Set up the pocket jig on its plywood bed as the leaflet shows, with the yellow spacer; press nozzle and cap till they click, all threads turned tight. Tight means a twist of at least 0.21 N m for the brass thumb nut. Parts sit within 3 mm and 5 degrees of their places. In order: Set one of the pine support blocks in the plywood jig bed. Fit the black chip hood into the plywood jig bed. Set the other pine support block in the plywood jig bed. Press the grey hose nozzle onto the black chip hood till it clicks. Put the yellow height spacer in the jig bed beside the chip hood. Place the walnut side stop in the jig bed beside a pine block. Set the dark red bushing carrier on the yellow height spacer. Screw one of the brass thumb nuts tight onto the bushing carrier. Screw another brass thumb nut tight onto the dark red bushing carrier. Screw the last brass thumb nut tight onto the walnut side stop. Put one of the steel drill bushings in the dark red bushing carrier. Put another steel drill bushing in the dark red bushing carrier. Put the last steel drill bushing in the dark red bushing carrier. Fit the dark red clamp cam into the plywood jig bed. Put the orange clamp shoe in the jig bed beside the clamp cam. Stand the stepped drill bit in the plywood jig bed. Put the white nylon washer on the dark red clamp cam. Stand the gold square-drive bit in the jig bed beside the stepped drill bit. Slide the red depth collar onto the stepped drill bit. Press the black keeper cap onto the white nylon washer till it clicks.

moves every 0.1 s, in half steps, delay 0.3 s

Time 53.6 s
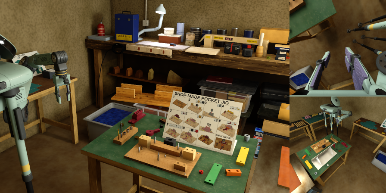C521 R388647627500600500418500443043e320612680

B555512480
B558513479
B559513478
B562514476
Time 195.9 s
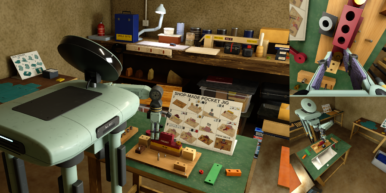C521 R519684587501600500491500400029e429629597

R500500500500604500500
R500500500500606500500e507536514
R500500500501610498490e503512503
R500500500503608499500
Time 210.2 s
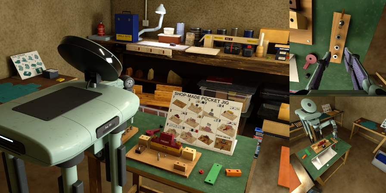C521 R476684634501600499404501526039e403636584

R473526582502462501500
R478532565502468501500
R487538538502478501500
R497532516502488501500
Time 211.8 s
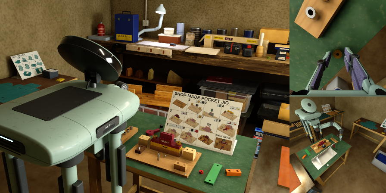C521 R467703658500600500401500483039e407645590

hold
hold
hold
hold
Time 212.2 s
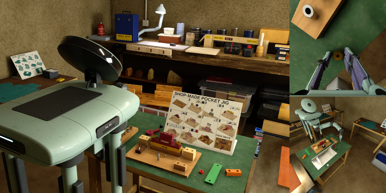C521 R467704658500600500401500483038e407645590

hold
hold
hold
R500496500
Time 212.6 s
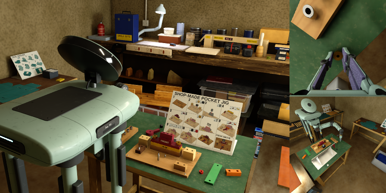C521 R467704658500600500401500483026e407645590

R500478500500494500500
R501454498500486500500
R503432488500476500500
R509422475500468500500
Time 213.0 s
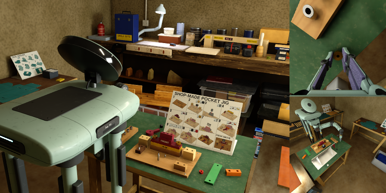C521 R467703658500600500402500483025e407644590

R517432457500466500500
R523448438498464499500
R527470424498462499500
R527486418498462499500
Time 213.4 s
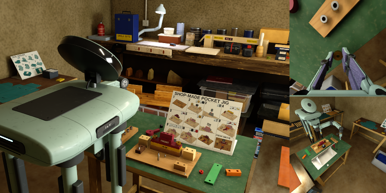C521 R469687653500600501408501461025e407636587

R531496415498464499500
R532500413498464499500
R531500415498462499500e486500487
R531500415498462499500e488506493
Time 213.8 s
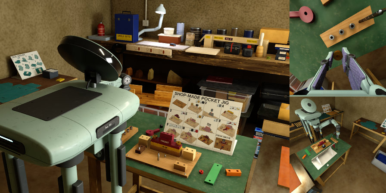C521 R474683638500600501420501439025e403629581

R531502415498464499500e494490489
R531502415498464499500e496496494
R532500413498464499500e497508501
R531500415496462498500
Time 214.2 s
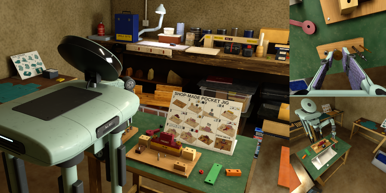C521 R482683617500600501443501418025e401628578

R531500415496464498500e507496503
R531500415498464499500e510504511
R532502413498462499500e514498513
R533504416498462499500e522502520
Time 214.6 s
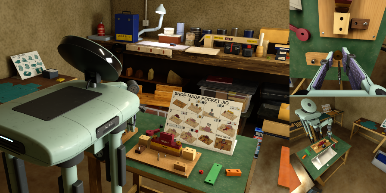C521 R488683599500600500468500405025e401627578

R528514427498466499500e522502520
R521526442498472499500e520512524
R512532464498482499500e512532527
R505530483e506532520
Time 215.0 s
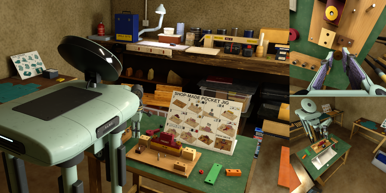C521 R494683583500600501491501400025e405627581

R502518495
R500506500500500500500
hold
hold
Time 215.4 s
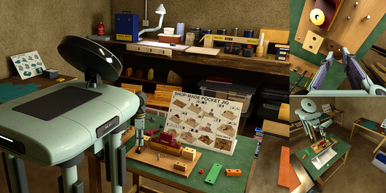C521 R497690576500600500502500400025e407631585

R503502499
R503506497
R502508496
R501506498
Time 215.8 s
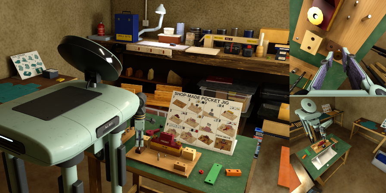C521 R497690576500600500502500400025e407632585

R501504498
hold
R500502500
R500502500
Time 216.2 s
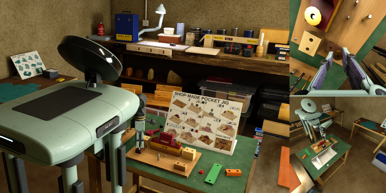C521 R497692576500600500502500400025e407632586

R500504500
R500506500
R500510500
R500514500
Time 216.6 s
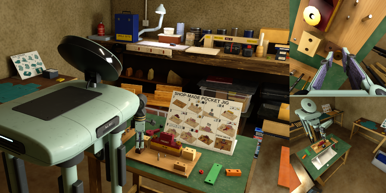C521 R497692576500600500502500400025e407632586

R500510500
R502502501501498498500
hold
hold
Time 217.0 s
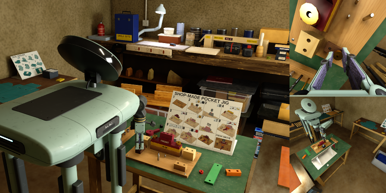C521 R497694575500600500502500400025e407633586

R502502501500508500500
R500502500500522500500
R500502500501554498500
R500502500501586498500
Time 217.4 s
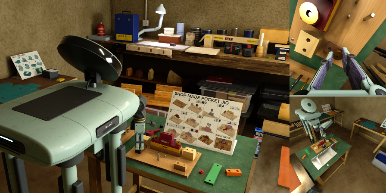C521 R497694575500600500501500400025e407633586

R500502500500600500500
R500502500500604500500
R500502500501602498500
R500502500503604499500e508540512
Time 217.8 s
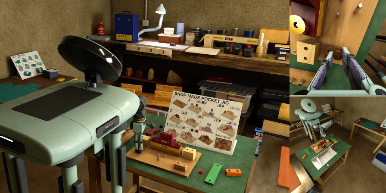C521 R497694575500600500457500410025e408641589

R500502500503602499500e501512503
R500502500503606499500e498502499
R499502502501604498500e498494495
R499502502500602500500
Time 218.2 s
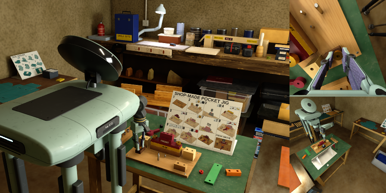C521 R497694575500600500403500474025e409648592

R499502502501604498500e497500497
R499502502501602498500e497500497
R499502502503602499500e497496497
R499502502502602501500e499506502
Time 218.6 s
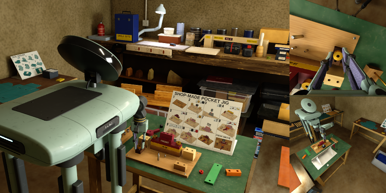C521 R497694575500600500408500540025e409648592

R499502502502604501500
R501502503500596500510
R501502503501558498508
R501500503503512499500e498498499
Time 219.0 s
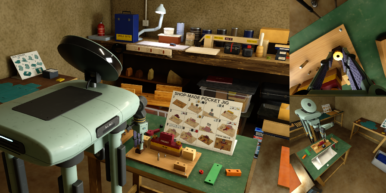C521 R497694575500600500471500596025e410650592

R498498499502456501500
R498500499500414500500
R500500500498398499500
R500500500498396499500
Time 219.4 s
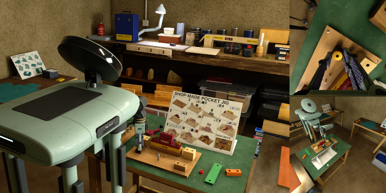C521 R497694575501600500490500600033e410651593

R500500500500394500500e491446481
R500500500500396500500
R500500500498394499500
R500500500498394499500
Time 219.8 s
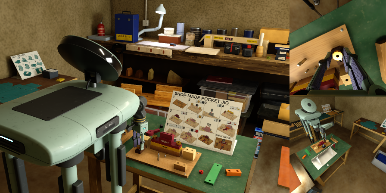C521 R497694575501600500425500566033e408641589

R499500502500394500500
R499498502500394500500e499476488
R500498500498394499500e498492495
R500500500498392499500e500502500
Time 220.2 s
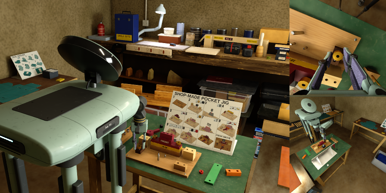C521 R497695575500600500402500483033e407630585

R500500500500394500500e500508504
R500500500500396500500e500502500
R500500500500396500500e500498500
R500500500500394500500e499494497
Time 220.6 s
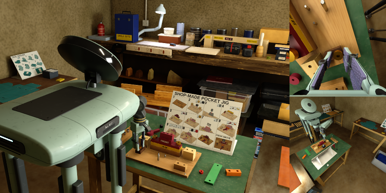C521 R497694575500600500436500424033e407630585

R501500498500394500500e498506504
R500502500498394499500e499498497
R500500500498396499500e498500499
R500500500500394500500e500498500
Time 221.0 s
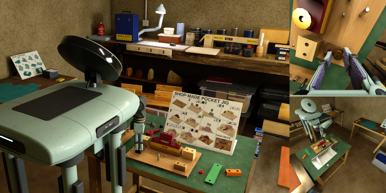C521 R497694575500600500519500402033e407630584

R500500500500394500500e504504502
R500500500500396500500e501496498
R500500500500396500500e498498499
R500500500500394500500e501504503
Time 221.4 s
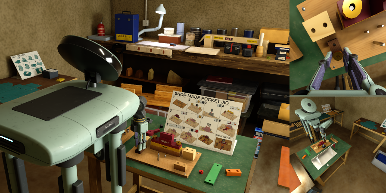C521 R497694575500600500583500444033e407630584

R500500500498392499500e498502499
R500500500498402499486e497496497
R500500500500438500500
R500500500500490500500
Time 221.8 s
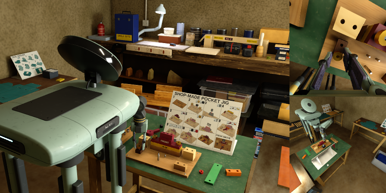C521 R497694575500600500600499509033e407630584

R500500500500546500500e502530514
R502500501500588500500
R502500501500608500500
R502500501503614499500
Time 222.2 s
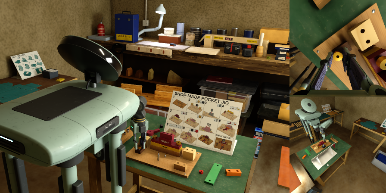C521 R497694575501600500592499538026e407631585

R502500501503614499490
R502500501500614500500e510558522
R502500501500610500500e510548517
R502500501500614500500e506518507
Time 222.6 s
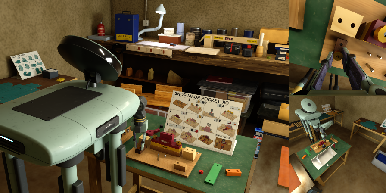C521 R497694575500600500592500462025e408642590

R502500501500614500500e501506503
R502500501501610498500e499498497
R502500501501610498500e498502499
R500498500500612500500e498496499
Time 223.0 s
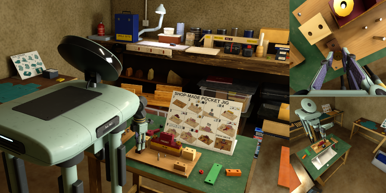C521 R497694575500600500524500403025e409648592

R500498500500612500500e502502501
R500498500501610498500e497498497
R500498500501612498500e501500498
R500498500503610499500e501496498
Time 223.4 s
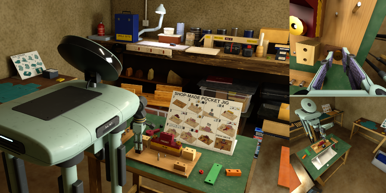C521 R497695575500600500445500417025e409648592

R500498500503612499500e502504501
R500498500503612499500e499494497
R499498502500612500500e500500500
R499498502500610500500e498498499
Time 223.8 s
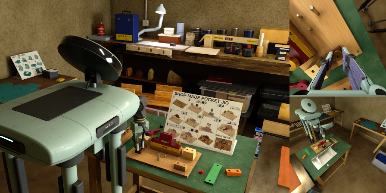C521 R497695575500600500401500484025e409648592

R499498502503612499500e498504499
R499498502503610499500e499496497
R499498502500612500500
R499498502502604501500e509528510
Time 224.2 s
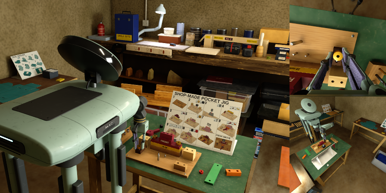C521 R497695575500600500416500554025e409648592

R499498502503566499500
R501498503501524498500
hold
hold
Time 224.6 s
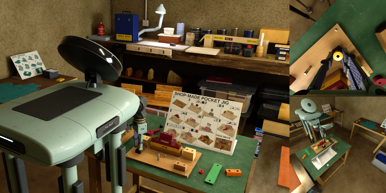C521 R497695575500600500479500598025e410652593

R501498503500496500510
R501498503500488500508
R501498503500452500500
R500498500500414500500
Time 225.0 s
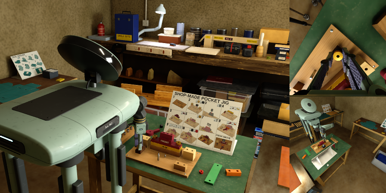C521 R497695575500600500481501598026e410652593

R498500499500398500500
R498500499500396500500e487446479
R500500500500396500500
R500500500500392500500
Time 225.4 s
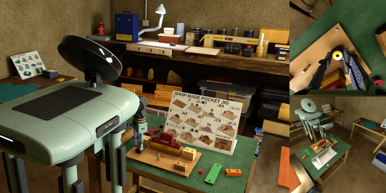C521 R497694575500600500434500575033e409646591

R500500500499394497500
R500500500499394497500
R500498500500394500500e499468487
R500500500500396500500e499484493
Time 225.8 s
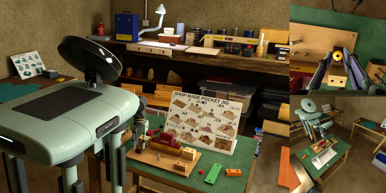C521 R497695575500600500401500515033e407634586

R500500500498396499500e499496497
R500500500498394499500e499496497
R500500500500394500500e501506503
R500500500500396500500e501496498
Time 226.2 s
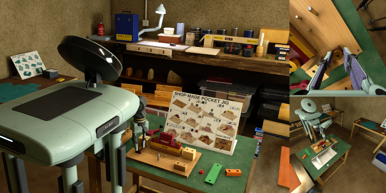C521 R497694575501600500426501433033e407630584

R500500500498392499500e500502500
R500500500498392499500e500500500
R500500500500396500500e501504503
R500500500500394500500e499496497
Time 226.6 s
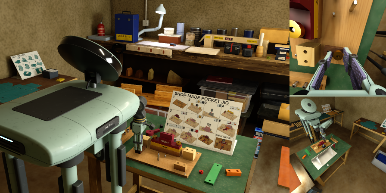C521 R497694575501600500496500400033e407629584

R500500500500396500500e501498498
R500500500500392500500e501504503
R500500500498396499500e501498498
R500500500498394499500e501498498
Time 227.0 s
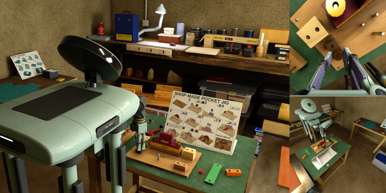C521 R497694575501600500560500420033e407629584

R500500500500394500500e501496498
R500500500500394500500e503506503
R500500500500396500500e501502503
R500500500498402499486e498510504
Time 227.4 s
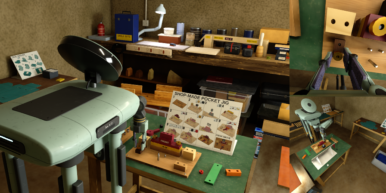C521 R497694575501600500600499497033e407629584

R500500500498438499500
R500500500500488500500
R500500500502546501500e502528514
R502500501500590500500
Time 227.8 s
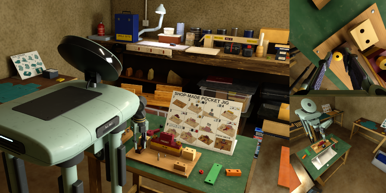C521 R497694575501600500582499558028e406630584

R502500501500610500500
R502498501500614500500
R502498501500612500490
R502498501501612498500
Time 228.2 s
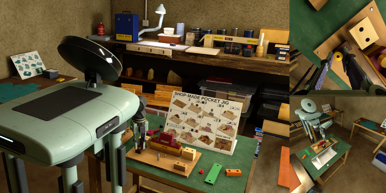C521 R497695575500600500600500509025e407638588

R500498500501614498500e506526507
R500498500500612500500e504516506
R500498500500612500500e500498500
R500498500501610498500e501500498
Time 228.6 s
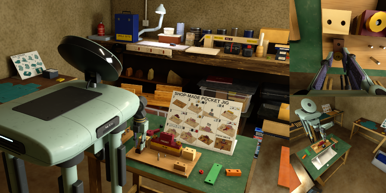C521 R497695575500600500573500432025e409647591

R500498500503610499500e499494497
R500498500502612501500e501504503
R500498500502614501500e498494499
R499498502502612501500e499502502
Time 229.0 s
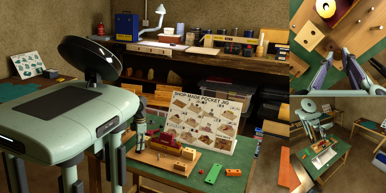C521 R497695575501600500500500400025e409647591

R499498502503610499500e497494497
R499498502503612499500e498502499
R499498502503610499500e497494497
R499498502503608499500e500504500
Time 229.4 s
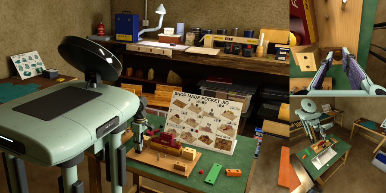C521 R497695575500600500426500433025e409647592

R499498502503610499500e499494497
R498498504503610499500e498502499
R498498504503612499500e495494496
R500498504501612498500e498506499
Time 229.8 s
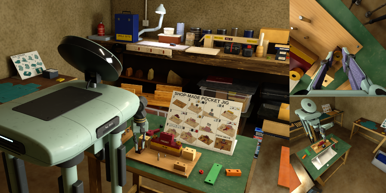C521 R497695575500600500400500499025e409647592

R500498504501612498500e497496497
R501498503501604498500e498502499
R501498503501564498500
R501496503501524498500
